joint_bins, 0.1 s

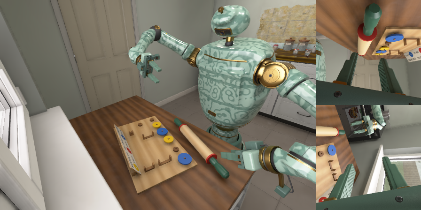R joints 145 40 -137 104 10 54 150, 491 -57 312, -6 95 -29, -6 29 96, 50. L joints 21 68 -5 103 153 -101 -57, 428 318 114, 2 -81 -59, 97 -14 21, 38. Torso joints 250. Base. Camera 807 528 520, -41 -78 -48, -87 49 -5

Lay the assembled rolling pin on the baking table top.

128 128 128 128 128 128 128 116 128 128 128 127 128 127 128 88 128 128 128 128
